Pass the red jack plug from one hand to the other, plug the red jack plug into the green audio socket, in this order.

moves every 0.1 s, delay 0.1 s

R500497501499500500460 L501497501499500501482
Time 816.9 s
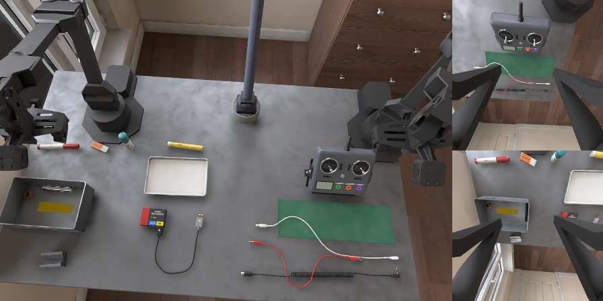C567 R401673326500600501600500493066 L598670321501600501600500493066

R504499499498501499460 L499497499
R511502496498502498460 L497498497500499502500
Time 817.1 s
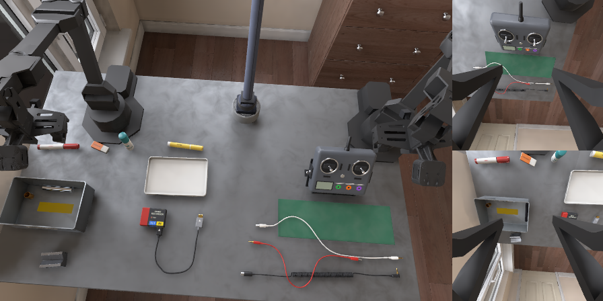C567 R401673326500600501600500493053 L598670321501600501600500493053

R521508491499506497461 L495500494502498503500
R532515485500512495500 L493502492503496504500
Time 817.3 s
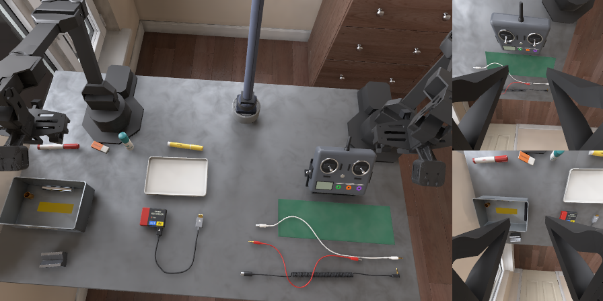C567 R403673326501600500600498491035 L598670320500600502600500493048

R542523481502517494500 L491504489505494505500
R550528479504521493500 L489506487506492505500
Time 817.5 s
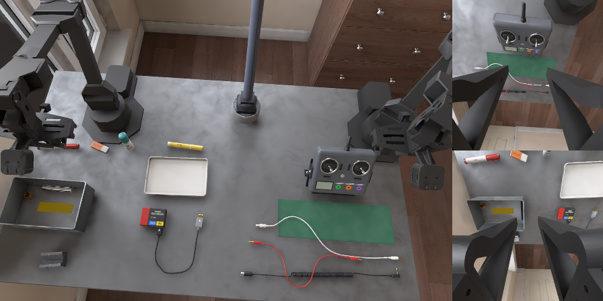C567 R408676323504600500598496481017 L597671319498600505600502496048

R555531479505522493500 L488508484508490506500
R556532479505523493500 L486511481509489507500
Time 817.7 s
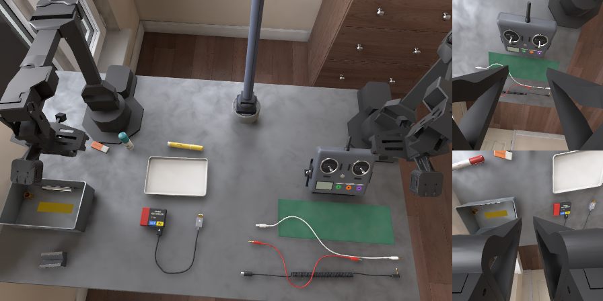C567 R416680319508600501595493469014 L595673317496600509600504501048

R557533479505523493500 L485513478511487509500
R558533480505524493500 L483516475513485510500
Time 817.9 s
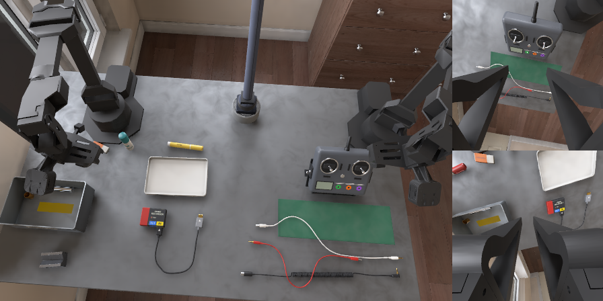C567 R424685316512599502589490456014 L593675315491599514599508507048

R559531479505524493500 L481517473514484511500
R560528477505524493500 L479518471515483511500
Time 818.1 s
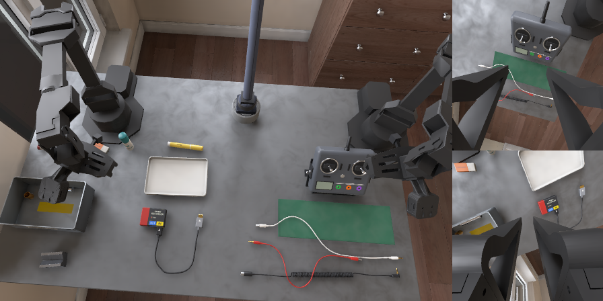C567 R433690313516599503582489444014 L590678311485597521598511516048

R559527476505524493500 L478518470516482511500
R559526475504524493500 L477519469516482512500
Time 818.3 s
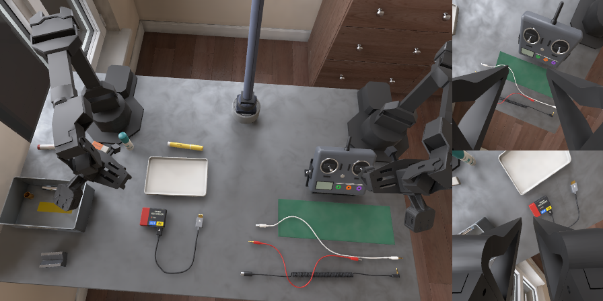C567 R442695310519598505573489433014 L587682307478593528595514526048

R559525475504524493500 L477519469516482512500
R559525475503523493500 L478519469516482512500
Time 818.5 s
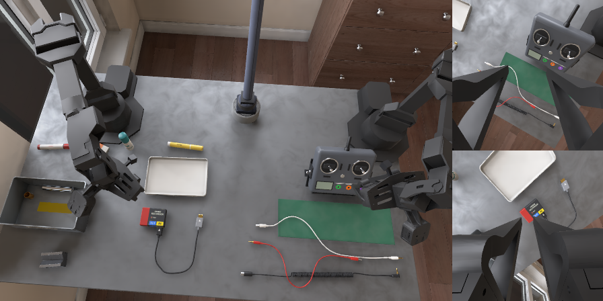C567 R450700306523597504563489423014 L584685303470589534592517537048

R559525476504524492500 L478519470516482512500
R558526476503524492500 L478518471516482512500
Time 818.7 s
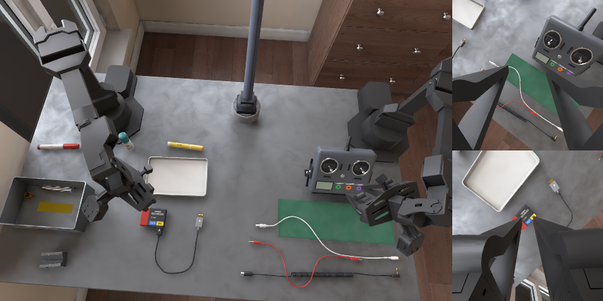C567 R459704302527596504552489415014 L580689299462584539587518547048

R558526476504524492500 L478517471516482512500
R558527476504524493500 L478516470516482511500
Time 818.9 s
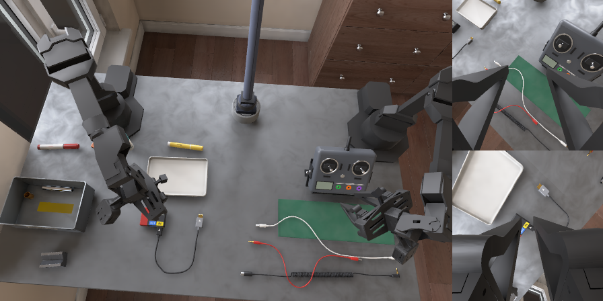C567 R467709299531595502539490408014 L577693295454577543581517556048

R559528477504524493500 L477515469516482511500
R560528478503523493500 L476515468515482511500
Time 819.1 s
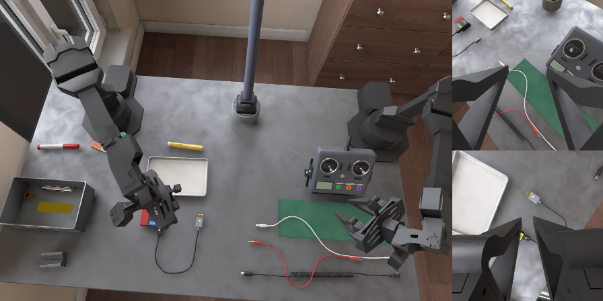C567 R475714296533594501526492404014 L574696291446571545574515565048

R559528478502522493500 L476515468515482512500
R557527478502520493500 L477515468515482512500
